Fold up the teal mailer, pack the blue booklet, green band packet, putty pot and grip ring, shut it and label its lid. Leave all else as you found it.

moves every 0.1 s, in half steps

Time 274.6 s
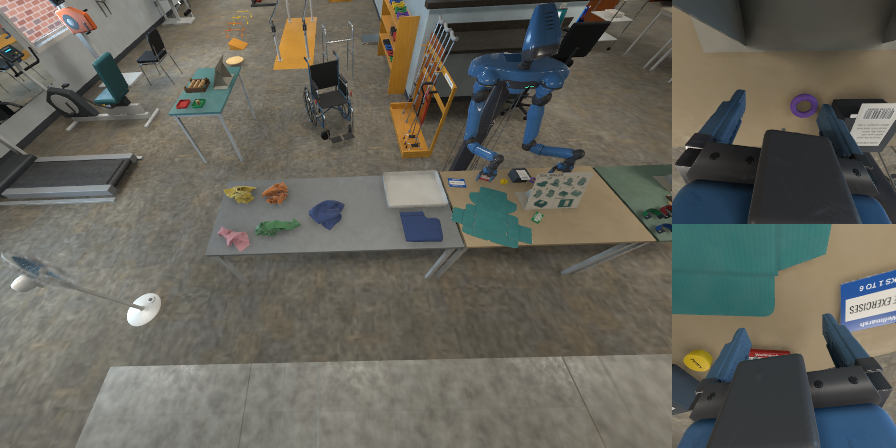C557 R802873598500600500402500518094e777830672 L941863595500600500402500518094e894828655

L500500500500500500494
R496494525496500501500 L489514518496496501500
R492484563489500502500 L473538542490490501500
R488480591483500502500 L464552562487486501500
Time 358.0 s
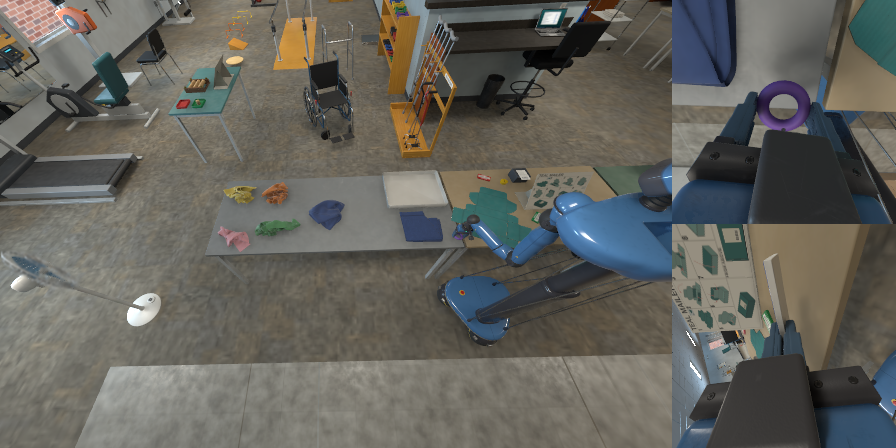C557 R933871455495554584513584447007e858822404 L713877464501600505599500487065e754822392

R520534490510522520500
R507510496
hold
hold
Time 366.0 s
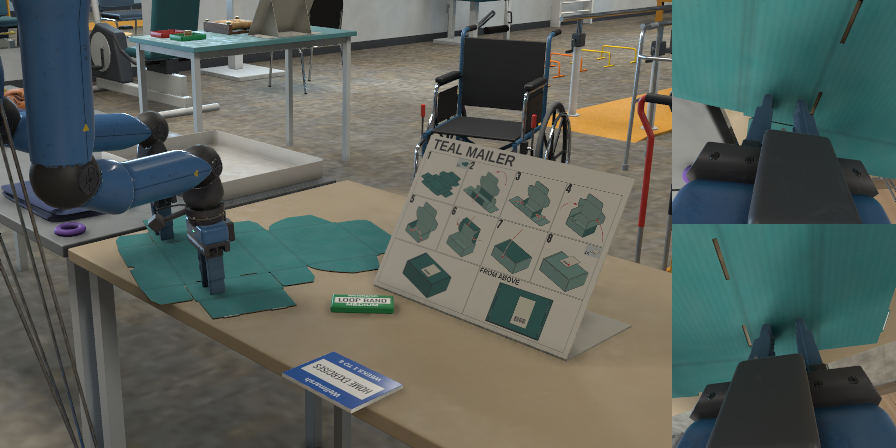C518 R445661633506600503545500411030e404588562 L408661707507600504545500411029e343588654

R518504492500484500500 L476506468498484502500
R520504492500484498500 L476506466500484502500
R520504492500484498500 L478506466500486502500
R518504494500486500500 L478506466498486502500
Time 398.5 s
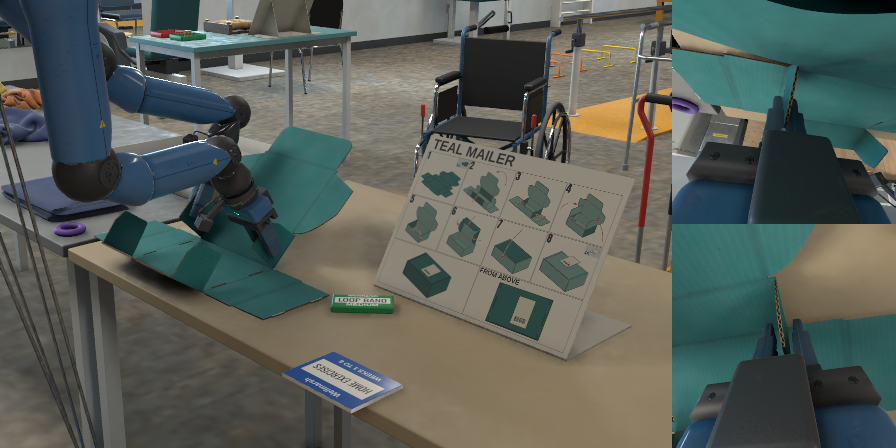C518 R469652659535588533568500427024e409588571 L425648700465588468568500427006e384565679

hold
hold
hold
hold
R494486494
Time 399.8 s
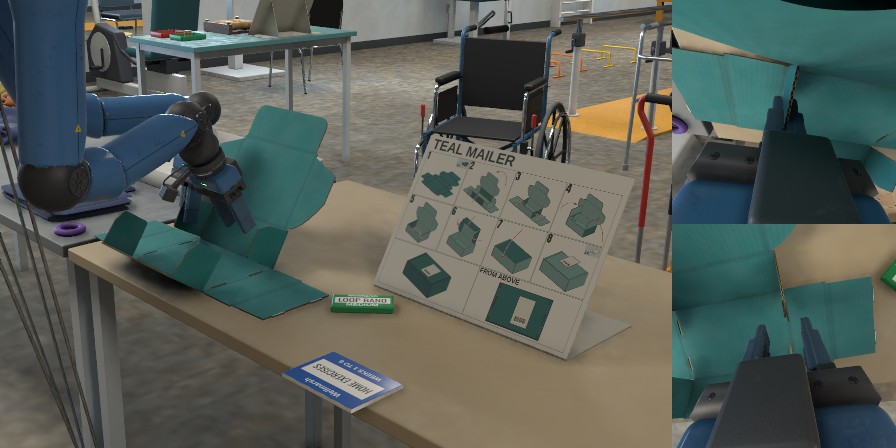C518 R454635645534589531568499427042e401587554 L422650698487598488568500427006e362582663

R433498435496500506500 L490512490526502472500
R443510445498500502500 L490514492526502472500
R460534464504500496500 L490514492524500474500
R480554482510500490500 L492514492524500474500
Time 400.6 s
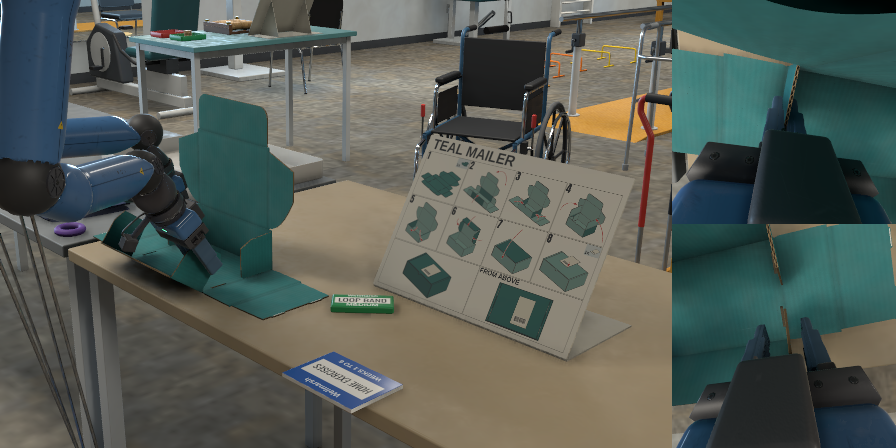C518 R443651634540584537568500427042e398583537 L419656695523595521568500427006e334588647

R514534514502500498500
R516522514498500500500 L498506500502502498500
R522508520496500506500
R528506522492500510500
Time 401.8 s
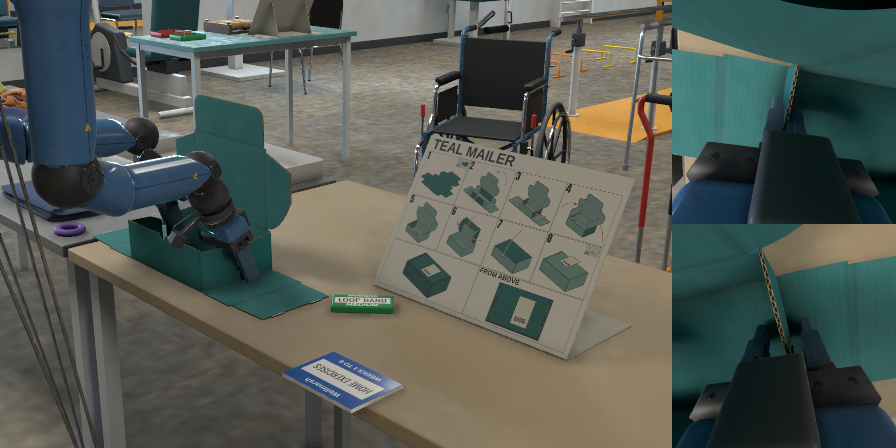C518 R457660647528592526568500427042e404588563 L418656695525594523568500427006e333589646

hold
R502500500500500500460
R502500500500500500460
R502502502502500500460
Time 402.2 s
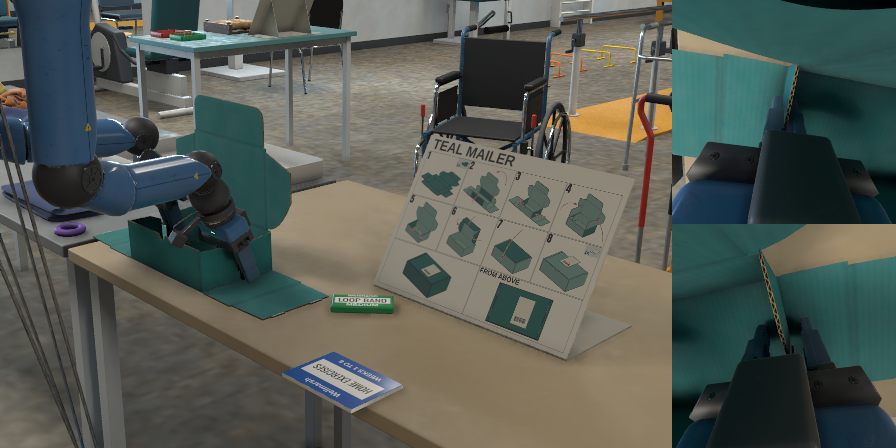C518 R457660647528592526568499427042e404588563 L418656695525594523568500427006e333589646

hold
R500502500500500500469
hold
hold
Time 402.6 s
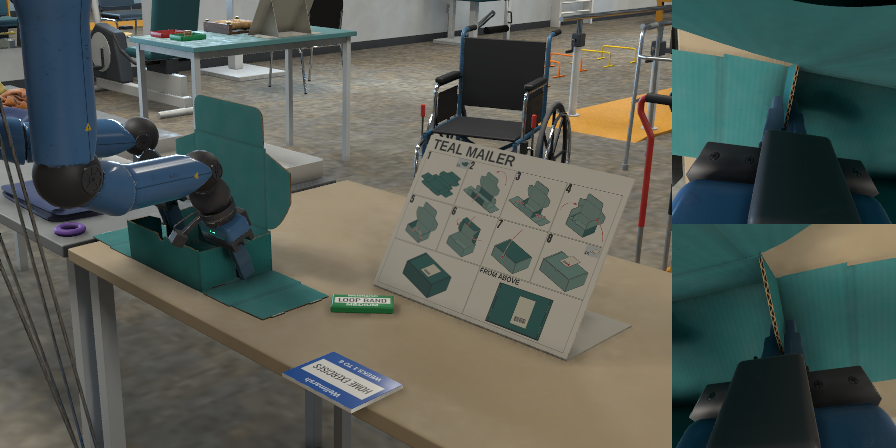C518 R457660647528592527568500427006e404588563 L418656695525594523568500427006e333588646

hold
hold
hold
L500500500500500500500
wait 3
L502500500500500500540
L502500500500500500540
L502500500500500500540
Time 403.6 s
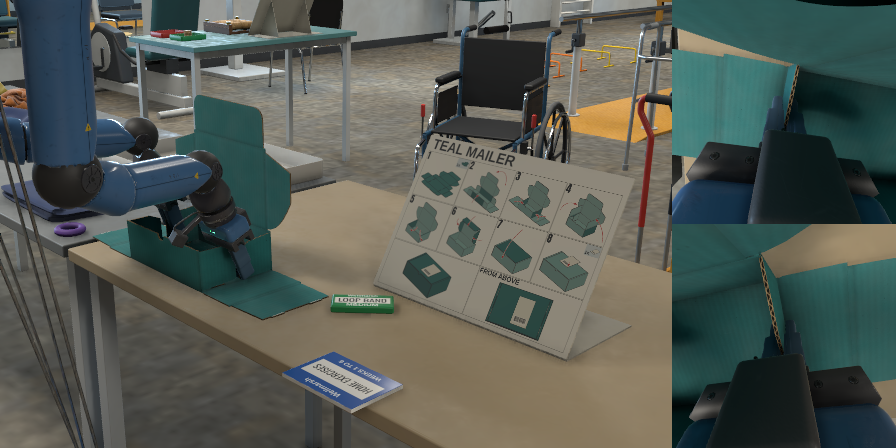C518 R457660647528592527568500427006e404588563 L418656695525594523569500427006e333589646

L502500500500500500540
L500500502500500500529
hold
hold
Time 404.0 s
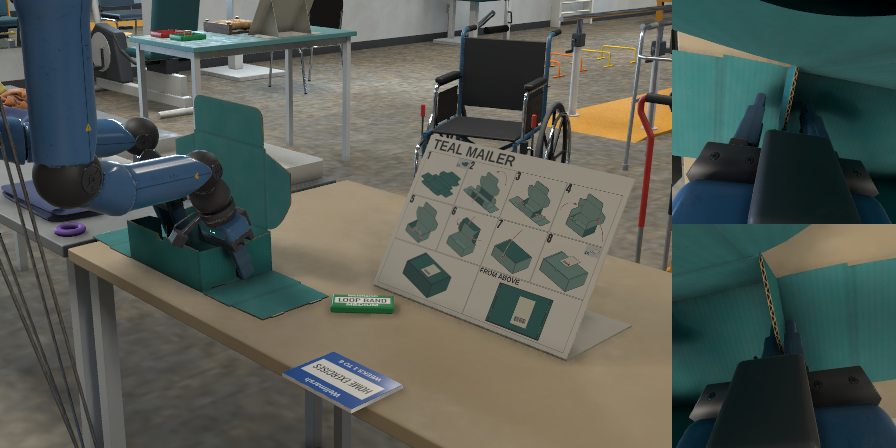C518 R457660647528592527568500427006e404588563 L419656695525594523569500427046e333588646

hold
hold
hold
L498496500
L494474496498502504500
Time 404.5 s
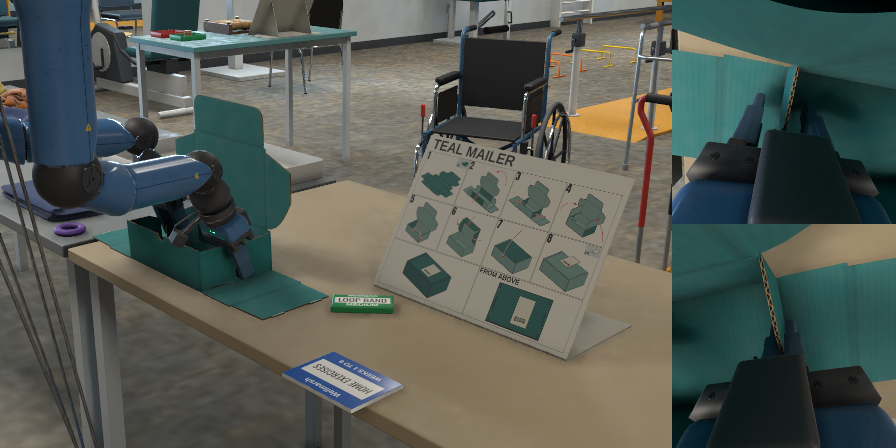C518 R457660648528592527568500427006e404588563 L418655695525594523569500427048e333588646

L490450494494500508500
L490438492492500510500
L488434494490500510500
L480440500486500508500
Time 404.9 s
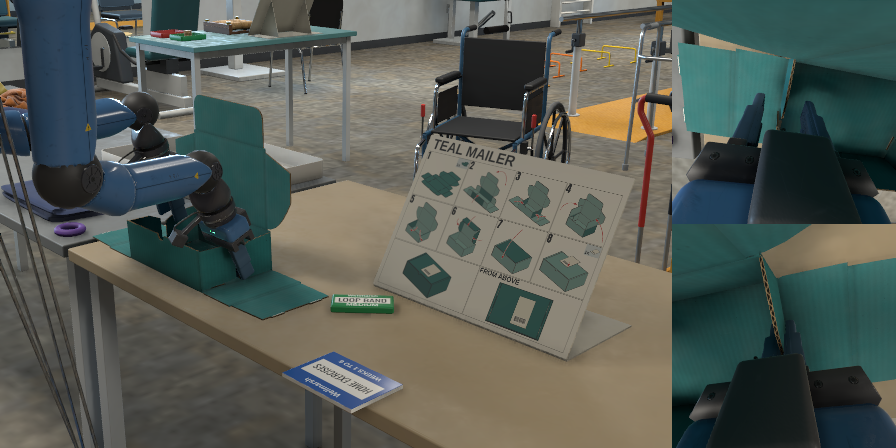C518 R457660648528592527568500427006e404588563 L416645693520596519568500427048e333588646

L468450510484500508500
L450468523478500506500
L436482537472502502500
R500502500502500502500 L426492545468502498500
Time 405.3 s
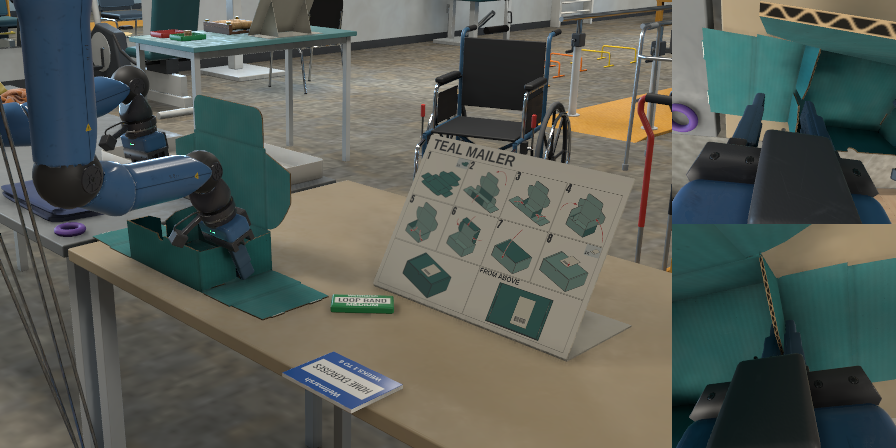C518 R457660648528592527568500427006e404588563 L405635698516599502568490427048e334588647

R502500502506500506500 L423498551468502498500
R502500500508500508500 L425504555470502494500
R500500500510500510500 L427510559474502490500
R500500498510500510500 L431516563478502488500
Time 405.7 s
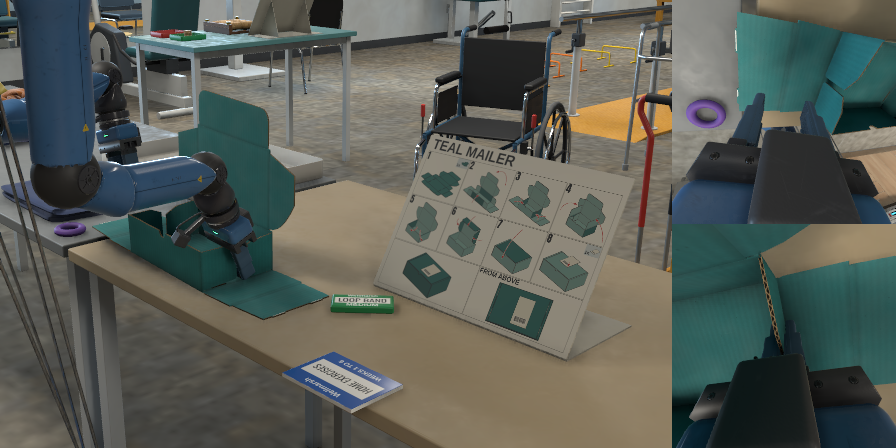C518 R458659648524592531568506427006e404588562 L391635708520596482566473430048e337588653

R500498498510500510500 L435522565480500486500
L441526561480500484500
L449532553482500484500
R500500502 L464542538486500488500
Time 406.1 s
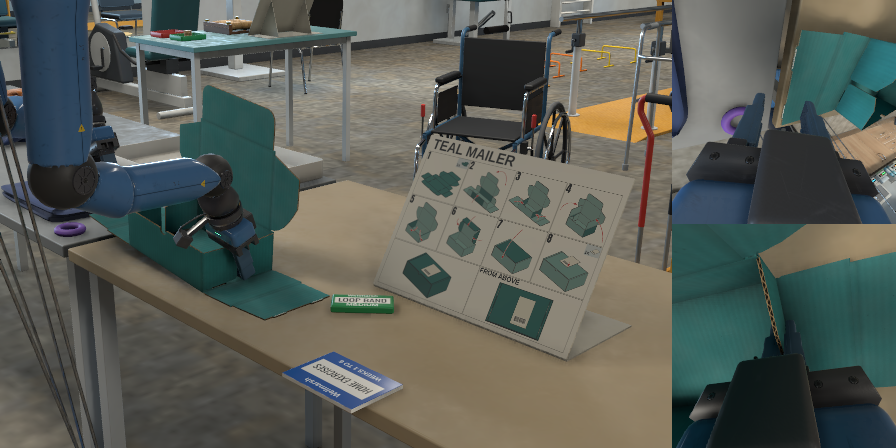C518 R458659647520591535568513428006e403588562 L377640721532589467561454435048e338586666

L480554522490500490500
L492562510492500492500
L498560502494500494500
L500538500
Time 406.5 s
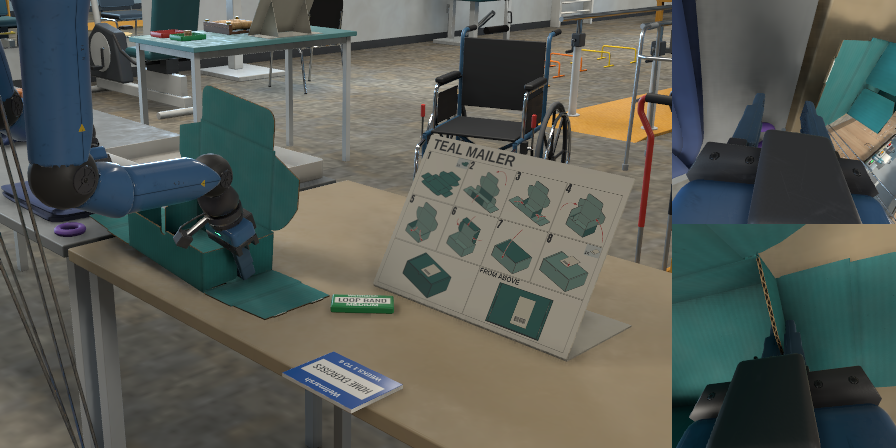C518 R458659647520592535568513428006e403588562 L373653726539583459557444440048e338584674

L498512500500498500500
hold
L500498500500500500500
hold
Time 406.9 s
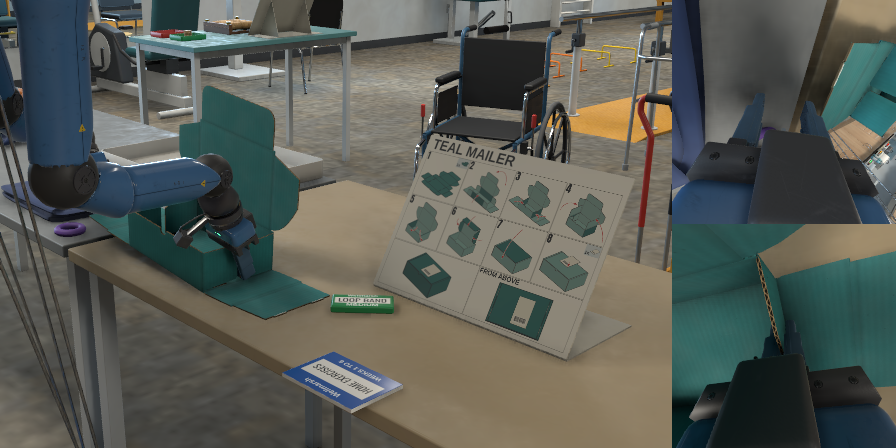C518 R458659647520592535568513428006e403588562 L373656726540582459556443441048e338584675

hold
L516500482
L532500466
L538496458498500498500
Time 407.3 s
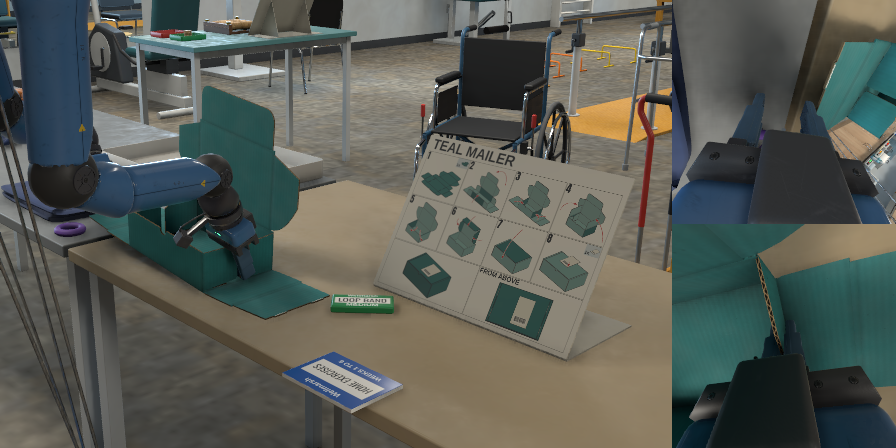C518 R458659648520592535568513427006e403588562 L375656723539582458556443440048e338585672

L538490458496500496500
R496500504496498498500 L538476456492500494500
R494502506492496492500 L536460458492500492500
R496504504490498490500 L536448464494500492500
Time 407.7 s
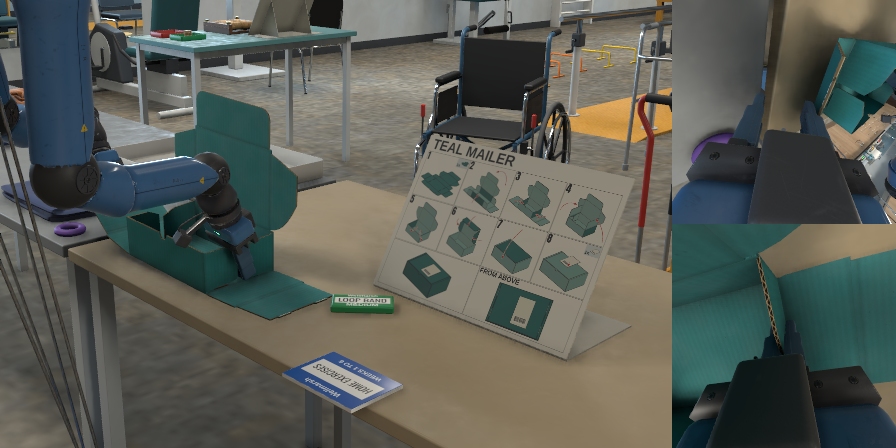C518 R458659647524592531568507427007e404588562 L384650714543579455554438443048e338586665

R496506504492500492500 L536446460494500496500
R496510502494500494500 L540452456
R498514500 L545462452
R500516498496500498500 L549474449
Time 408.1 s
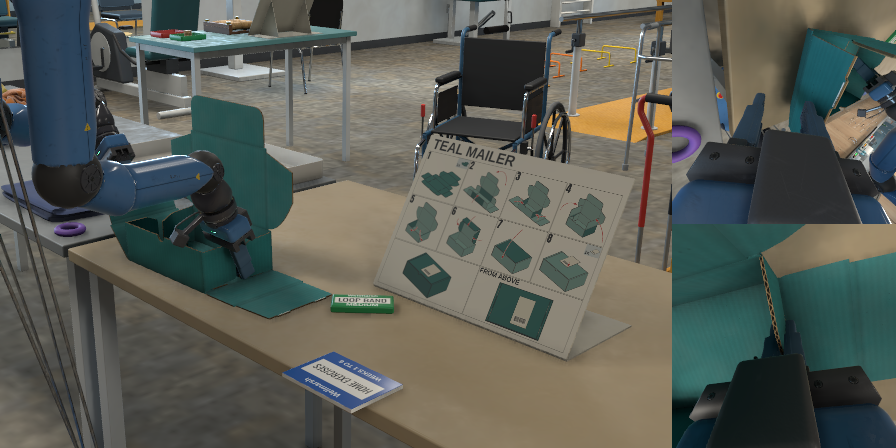C518 R458659648527592528569502427007e404588563 L392641706544577454553436444048e338587658

L551480451
L549486453
L546492454
L542502458500500500500
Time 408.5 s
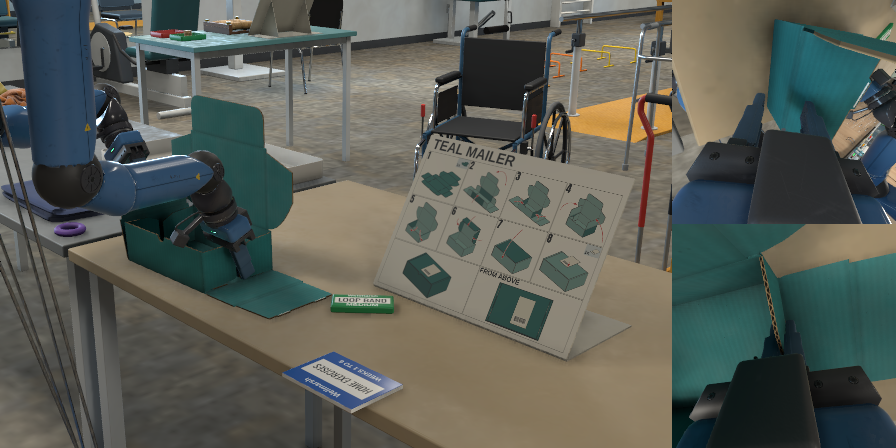C518 R458659648527592528569502428007e404588563 L402636695544577454553436444048e337588652

L538512462502502502500
L532522468504502504500
L526532472508500508500
L520534478514500514500
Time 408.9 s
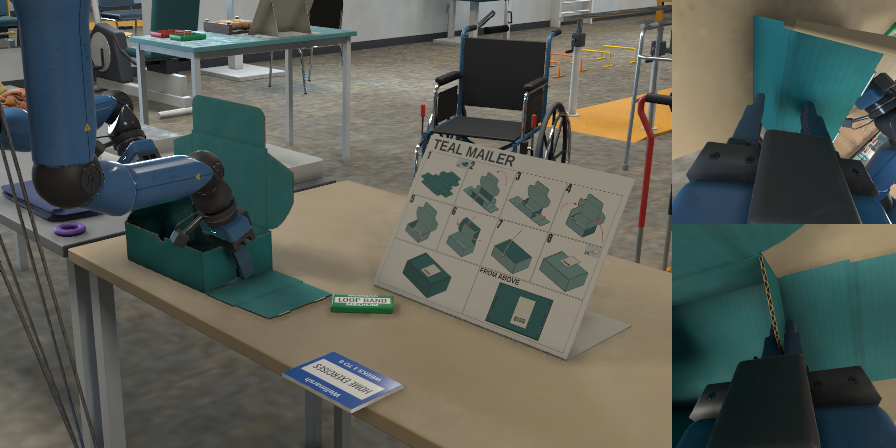C518 R458659648527592528569502428007e404588563 L410639687542579456554439442048e336588650

L514530484522500522500
L510522488528502528500
L508518492532502530500
L506518496534500532500
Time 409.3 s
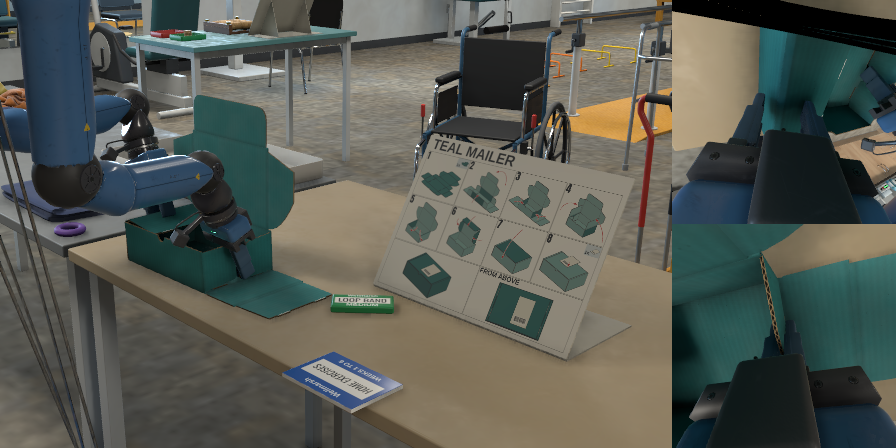C518 R458659648527592528569502428007e404588563 L412644684528591470563459433048e336588649

L506520498534500532500
L506522502534500526500
L506524506532498518500
L508528512532498504500
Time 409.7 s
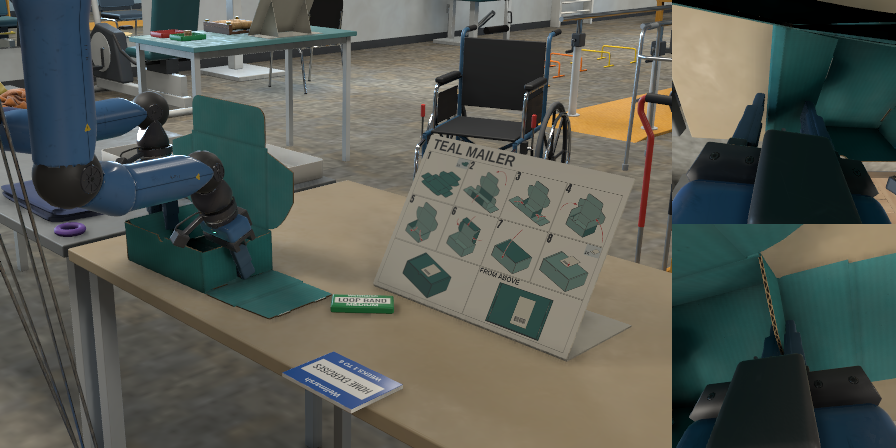C518 R458659648527592528569502428007e404588563 L414648683507600497568493427048e338588649

L512532518530500490500
L514534520528500478500
L514532520526500474500
L510520514518500482500
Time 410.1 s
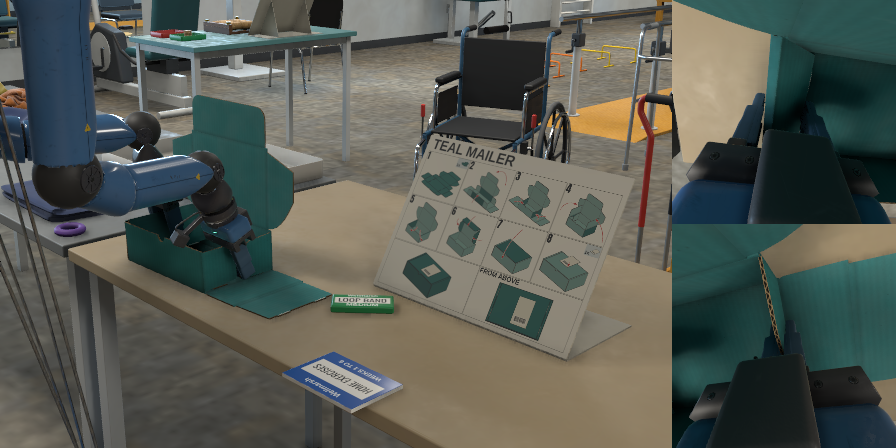C518 R458659648527592528569502428007e404588563 L416654686517597516568500427048e332588645

hold
hold
hold
L496504512502500498460
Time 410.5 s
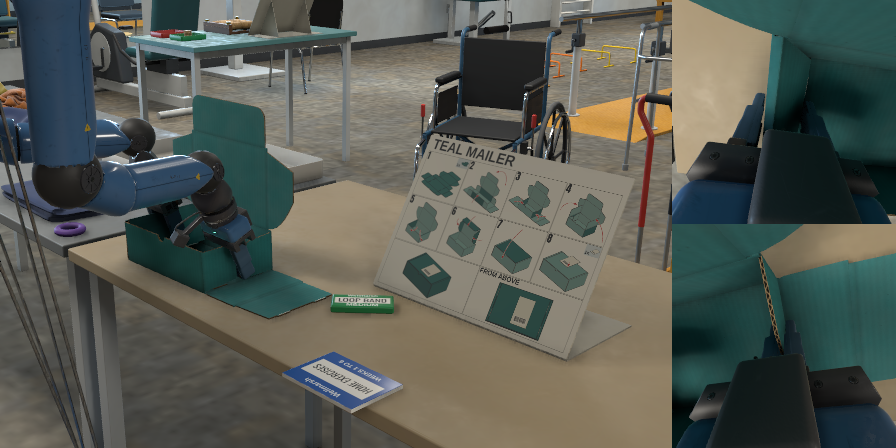C518 R458659648527592528569502428007e404588563 L417655687522595521568500427048e330588645

L490506520502500496460
L488504522502500498460
L492502520504500498500
L496502514502500498460
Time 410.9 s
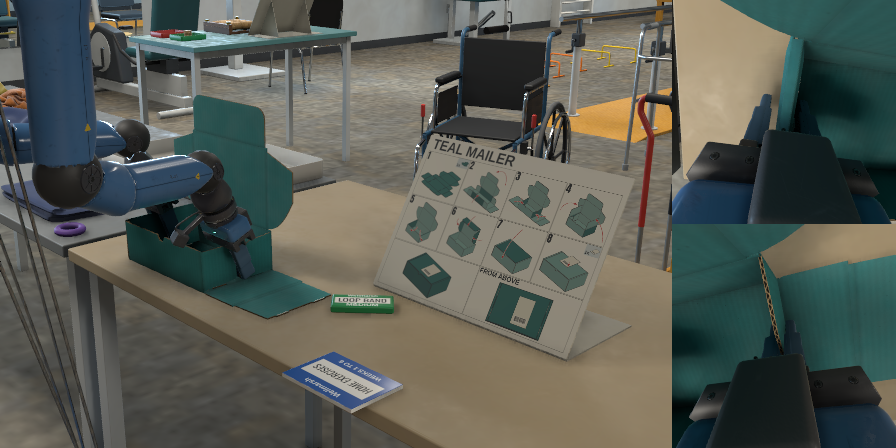C518 R458659648527592528569501428007e405588563 L415656690525594523568500427032e329588644

L498502506
L498498504
L498496502
hold
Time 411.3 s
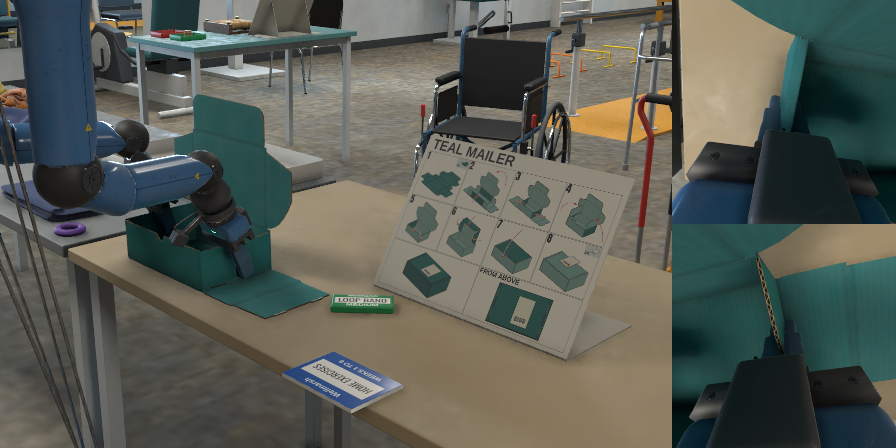C518 R458659648528592528569501428007e405588563 L414656692525594524569500428012e329588644

L498498500500502500500
hold
hold
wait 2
L500506500498504500508
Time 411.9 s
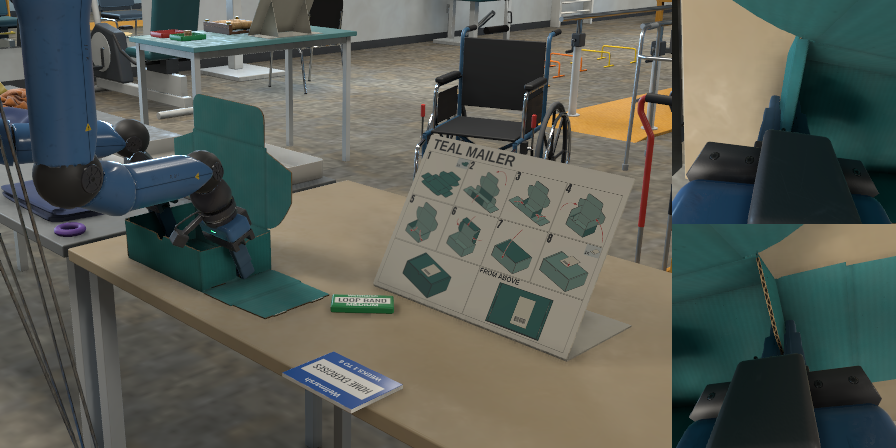C518 R457659648528592528569501428007e405588563 L414656692524594525570501428012e329588644

L500514502
L500518502
L500526502
L500532502
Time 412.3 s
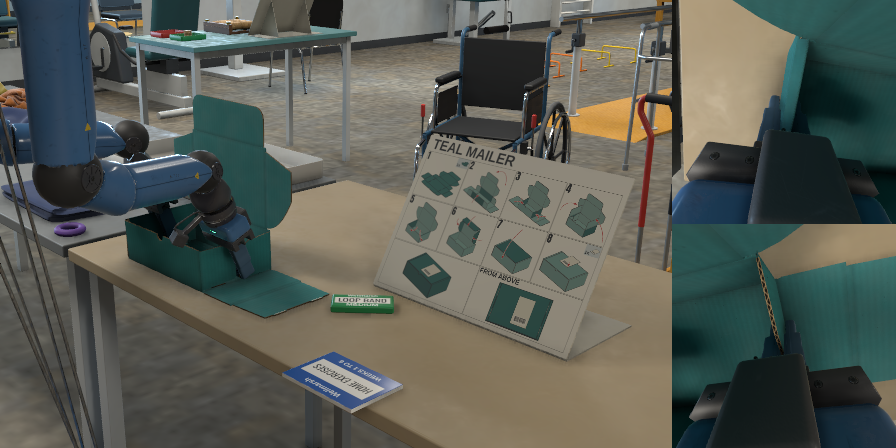C518 R457659648528592528569501428006e405588564 L414656692525594524570500428013e329588644

L500534502500502500508
L500532500
L500532500
L500532502
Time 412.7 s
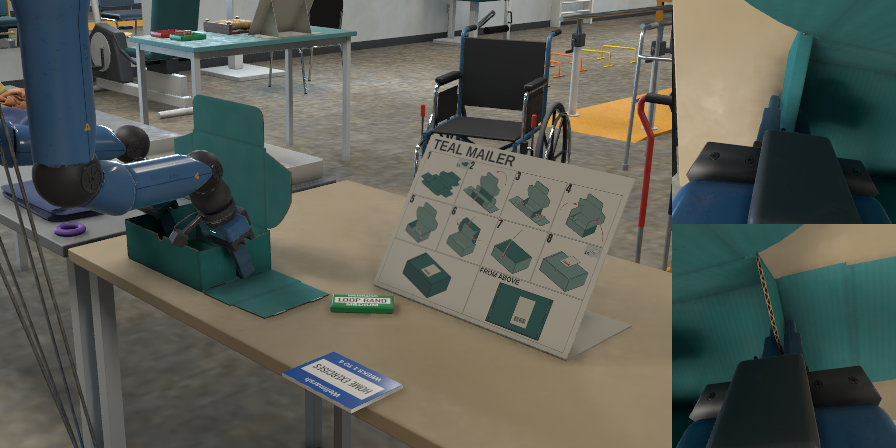C518 R457659648528592527569501428007e405588564 L415659692525594524569500428014e330588644

L502534502
hold
hold
L502536502502502500509
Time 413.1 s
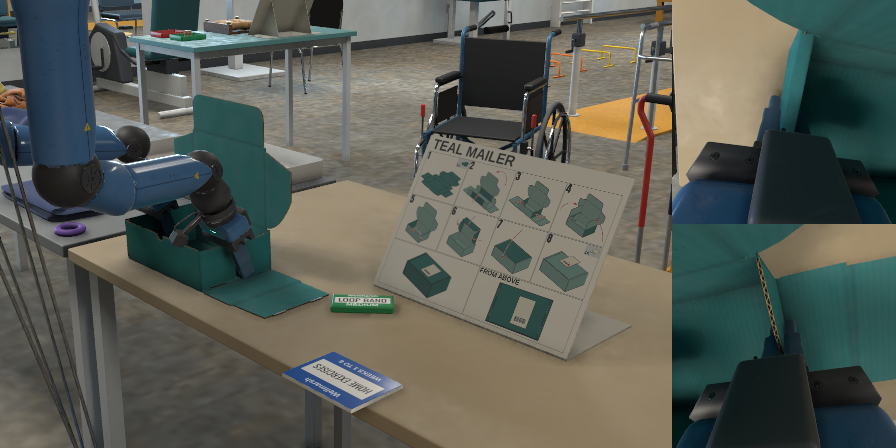C518 R457659648528592527569501427006e405588564 L414659692524594523569500428013e330588645

L504540500
L504540500
L504542500
hold
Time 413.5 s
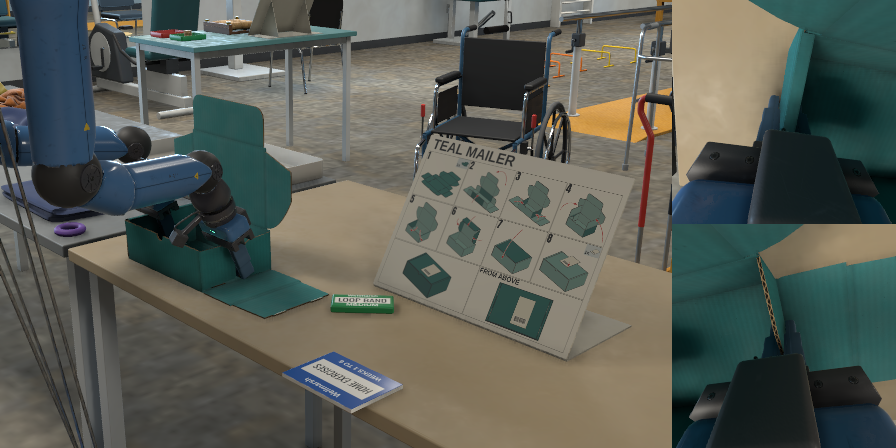C518 R457659648528592528569501427006e405588564 L414660692523595523569500428014e331588645

hold
hold
hold
hold
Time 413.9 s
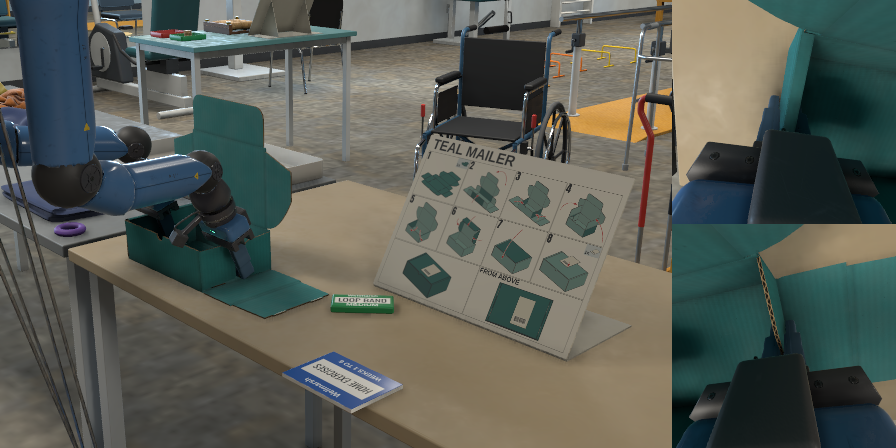C518 R457659648528592528569501427006e405588564 L414660692523595523569500428014e331588645

hold
R506504504500500500500
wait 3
R506504504500500500540 L504540502502502496490
R506504504500500500540
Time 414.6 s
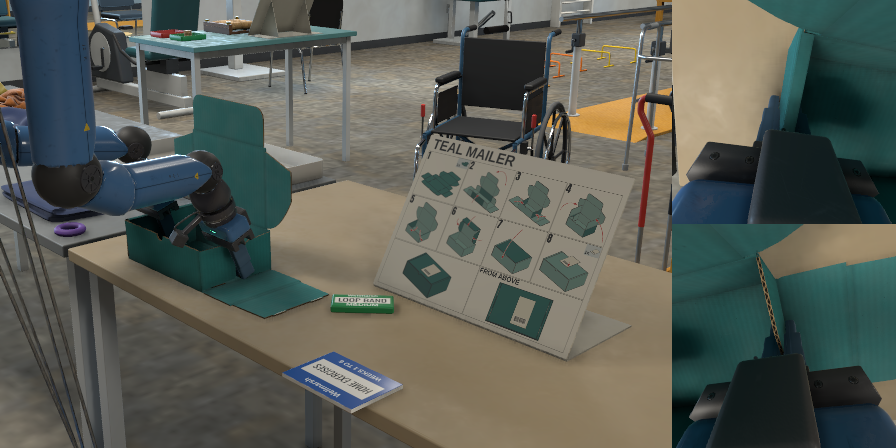C518 R457659648528592528569501427006e405588564 L414660692523595523569500428014e331588645

R504504504500500500540
R504504504500500500540
R504504504500500500535
hold
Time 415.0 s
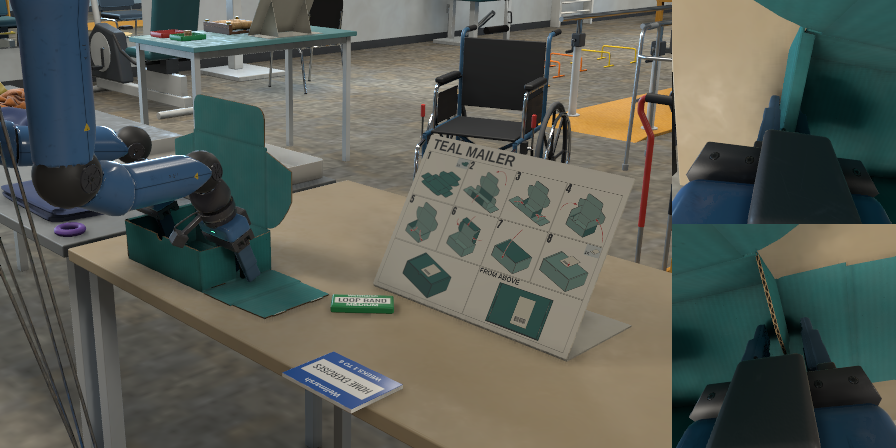C518 R457659648528592528569501427048e405588564 L414660692523595523569500428013e331588645

hold
hold
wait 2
R504494502496500502500
R498472494492500506500
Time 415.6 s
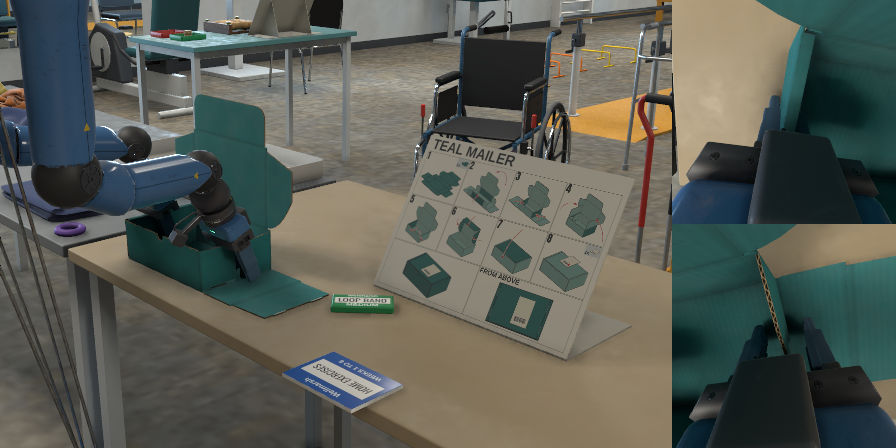C518 R457659648528592527569500428049e405588564 L414660692523595523569500428013e331588645

R494450490490500510500
R494438492488500512500
R498434494488500512500
R500436492488500514500
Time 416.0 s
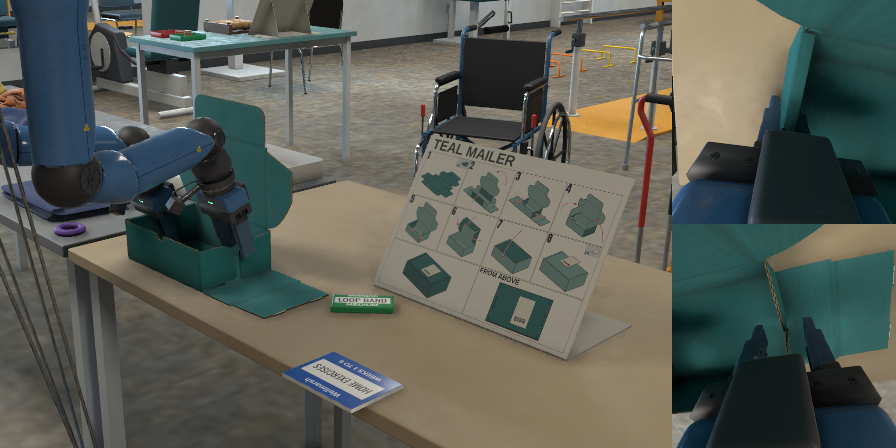C518 R455645645521596520569500428049e405588564 L414660692523595523569500428013e331588645

R508442484490500516500
R524458468494498522500
R541476450498498528500 L504536502
R555490435500498534500 L504530502
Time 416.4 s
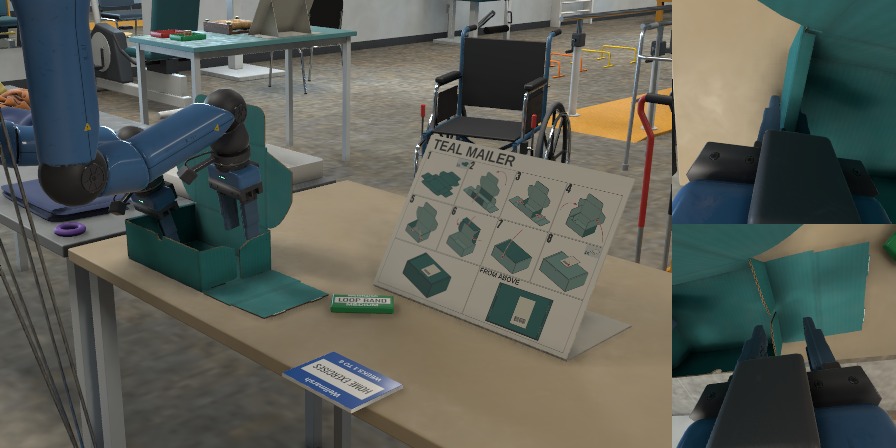C518 R459635637505599516569508428049e406589567 L414660692523595522569500428013e331588645

R563500427504496534500 L504524500502502498500
R567506427508496532500 L504518500
R567512429510498528500 L502512500
R567518429514500524500 L502506500500500498500
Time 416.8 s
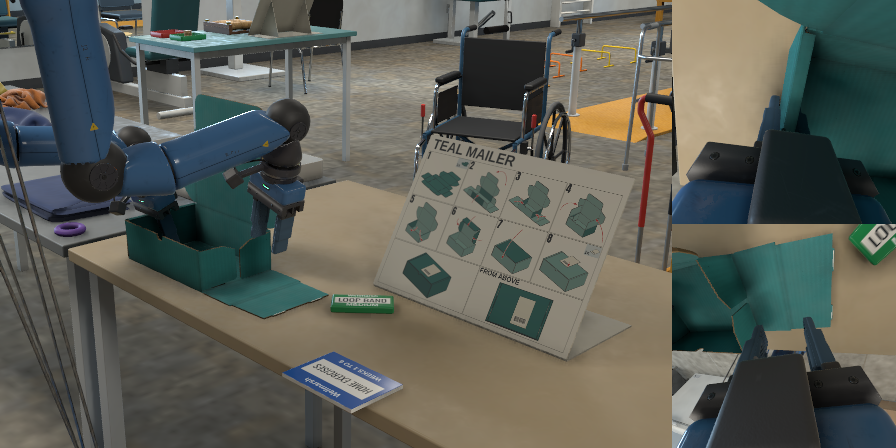C518 R473636621481596522566529431049e414588571 L414660692523595523569500428013e330589645

R567524429518500520500 L502502500498500496500
R563528433518500518500 L502500500496500494500
R553536445516500516500 L502500502494500492500
R536548462514500514500 L500498502492500490500
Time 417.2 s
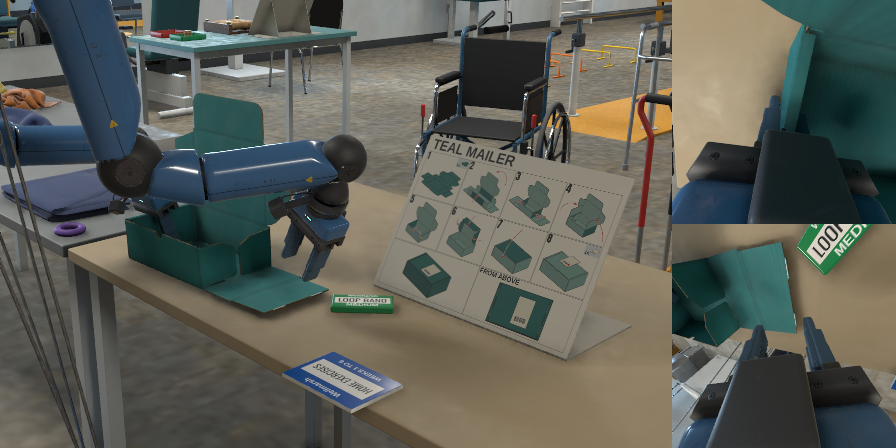C518 R486642606467588535561548437049e427586571 L415660692526595520569496428013e330589644

R520558478512500510500 L500498500492500490500
R508566490508500508500 L498500500492500492500
R502560498506500506500 L498500500492500494500
R500532500 L500500500496500496500
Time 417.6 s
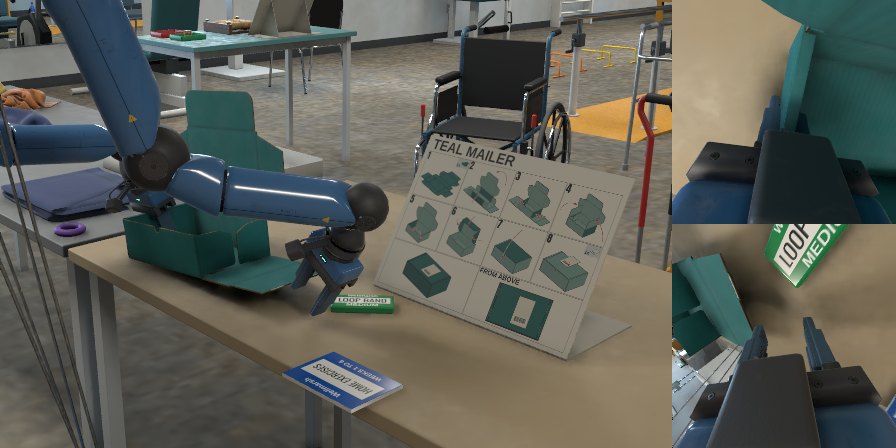C518 R489655604460582541557557441049e436584571 L414659692532594514569488428013e329588643

R500510498
hold
hold
hold
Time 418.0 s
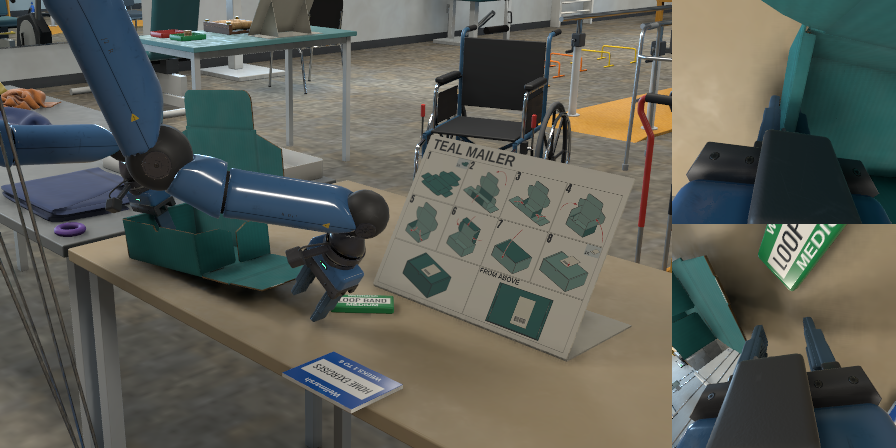C518 R489656603461582541557557441049e436584570 L414659692532594514569487428013e328588643

hold
L498502500
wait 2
R484500518
R468498534
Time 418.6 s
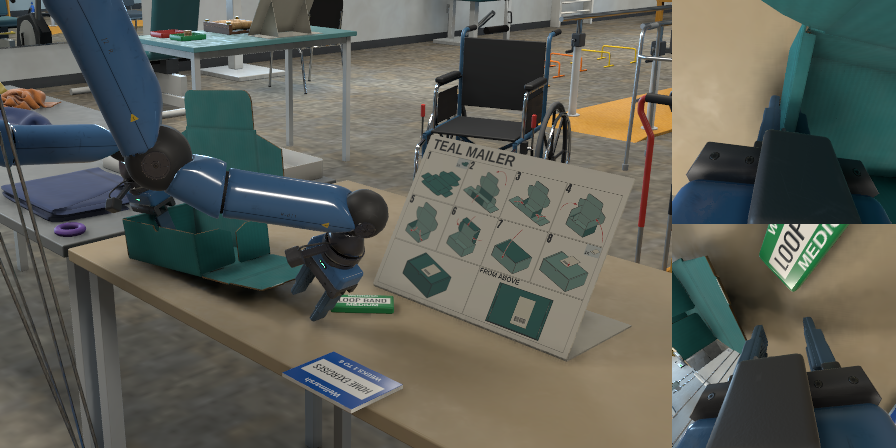C518 R488656604461582541557557441049e435584571 L414660692532594514569487429013e329588643

R460496540502500502500
R462490542506500504500
R460476542508500508500 L504500496504500502500
R460462542508502510500 L508502494508500504500
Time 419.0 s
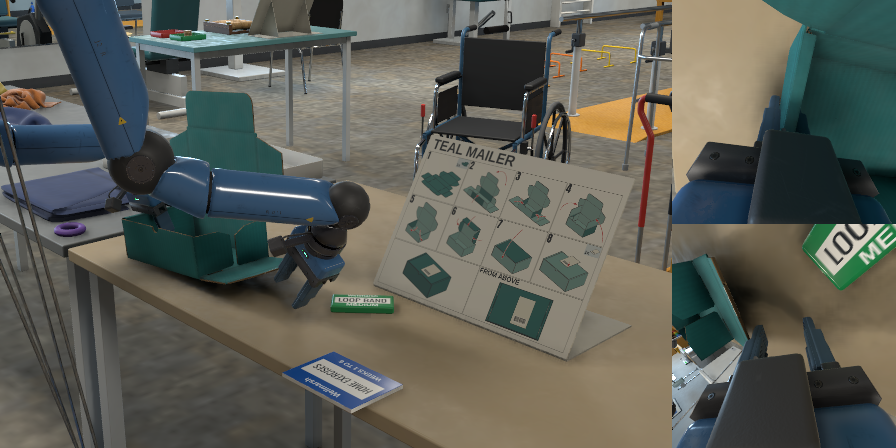C518 R481654612459580543556560442048e428586572 L414660692530594515569489428013e329588643

R464450538 L506504496510500506500
R464448538504500504500 L506504496510500504500
R460454544 L504510498508500502500
R453462548 L504514498504500500500
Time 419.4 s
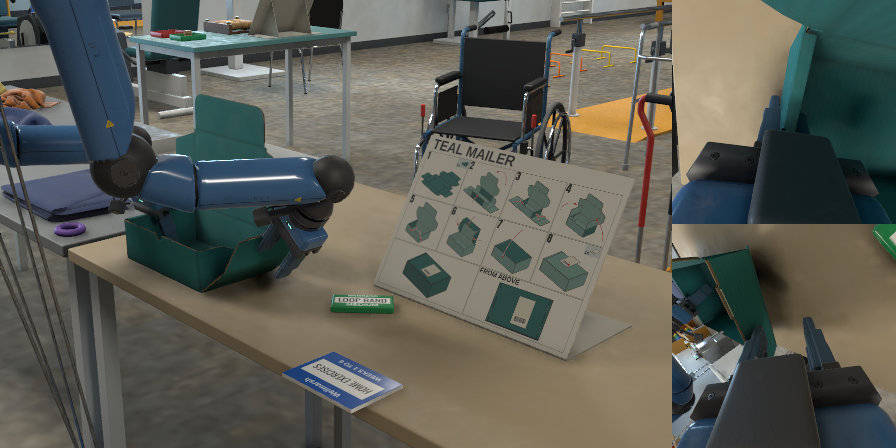C518 R472642622456577546553564444048e422587572 L414660692522595522569500428013e330588645

R451474551
R453480554 L502516500
R455486552
R457492548
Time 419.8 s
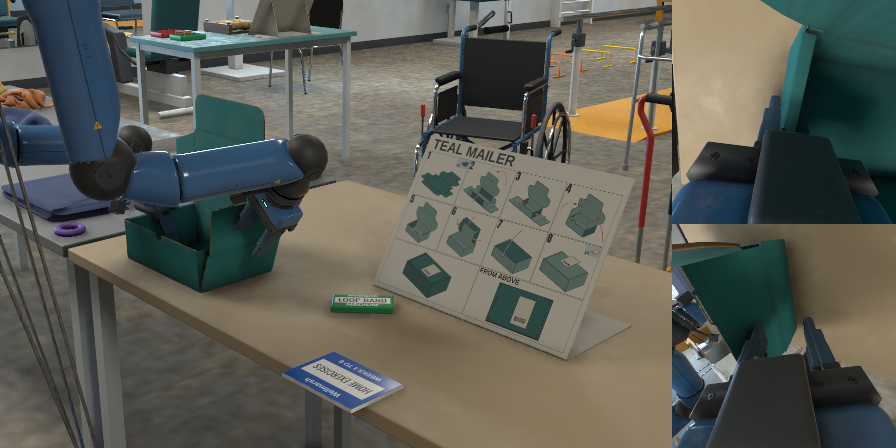C518 R462637631456577546553564444048e415588571 L414660692522595522569500428013e331588645

R462502546500500500500
R466510542498500498500
R472522536496500496500
R478532528492500492500
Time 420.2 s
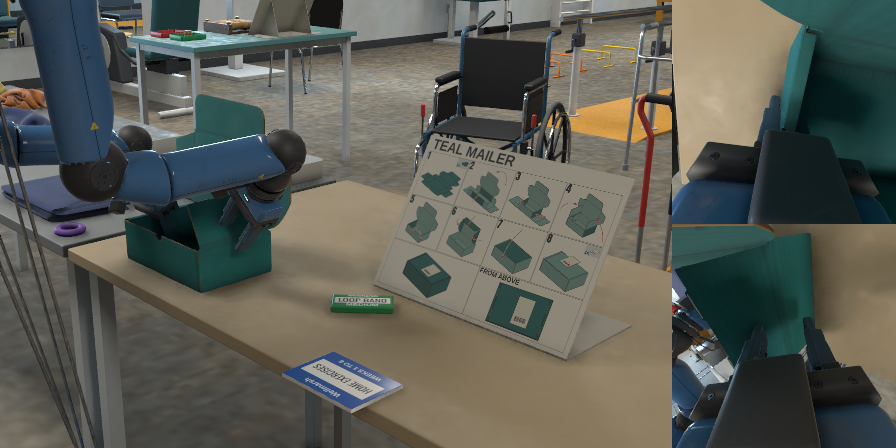C518 R453638641457578545554562443049e412588571 L414660692522595522569500428013e331588645

R484534520484500486500
R488530516478500480500
R492522512472500474500
R494516508468500470500
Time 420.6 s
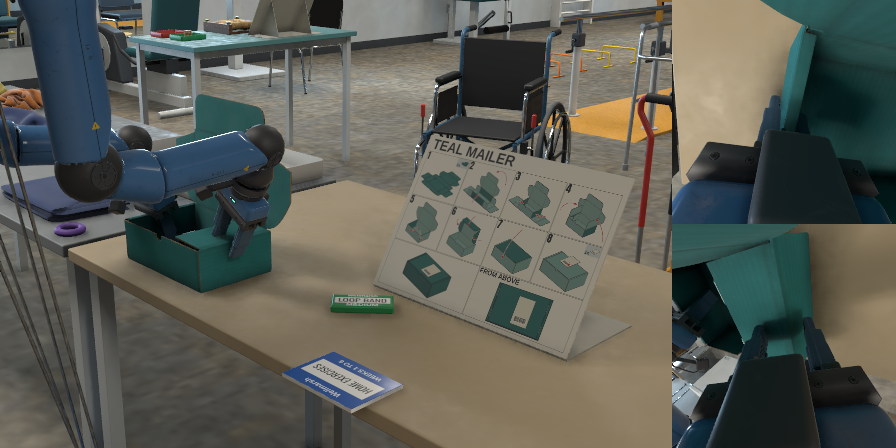C518 R450644644467588535560548437048e410588571 L414660692522595522569500428013e331588645

R498514506466500468500
R500516506466500468500
R502520506472500470500
R506524506480500470500
